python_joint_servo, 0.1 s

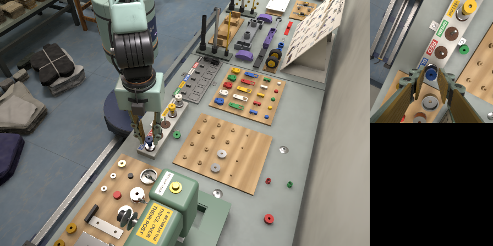R joints 54 46 107 0 27 -165, 473 -606 864, 0 0 -100, 94 35 0, 33. Torso joints 149. Base. Camera 817 -1062 1590, -27 59 -76, 91 42 0
arm.servo_j([0.940, 0.794, 1.873, 0.005, 0.472, -2.873])
arm.gripper.move(0.033)
torso.move(0.149)
base.move(0.000, 0.000, 0.000)

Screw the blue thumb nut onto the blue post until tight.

arm.servo_j([0.940, 0.794, 1.873, 0.005, 0.471, -2.649])
arm.gripper.move(0.021)
